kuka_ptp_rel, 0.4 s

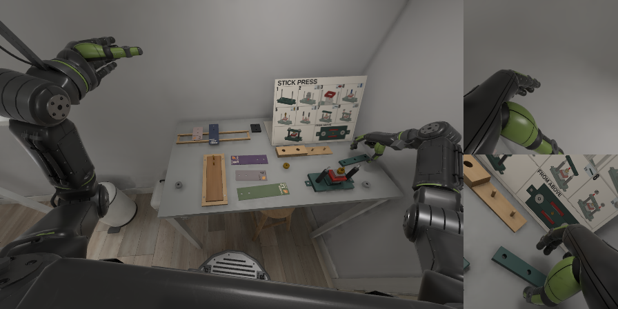R joints 46 40 1 50 54 -78 -50, 575 -508 65, 0 -1 -100, 92 40 -1, 62, tips 15 9 124, 24 87 125, 6 86 125, -10 40 66, -21 40 59. L joints 38 35 9 137 25 -88 111, 492 299 457, 85 -53 -5, -53 -85 4, 96, tips 15 12 123, 21 -106 124, 4 -106 125, -13 -107 122, -28 -104 102. Torso joints 464. Base. Camera 100 6 577, 63 6 -78, 10 -100 0

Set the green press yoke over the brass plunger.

R: PTP_REL {A1 3.02, A2 -0.90, A3 -0.64, A4 -6.89, A5 -0.60, A6 2.52, A7 -2.36}
R: GRIP(60.6)
R: SET_thumb({thumb_x 0.0, thumb_y -1.3, thumb_z 0.0})
R: SET_middle({middle_x 0.0, middle_y -1.1, middle_z 0.0})
